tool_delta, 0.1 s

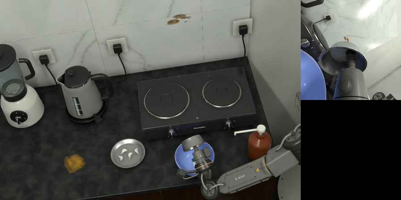R -25 1491 1017, -34 -42 84, 16 -91 -39, 0. Camera 1660, -9 77 63, 99 12 0

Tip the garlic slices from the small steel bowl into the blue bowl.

R500500500500500500500
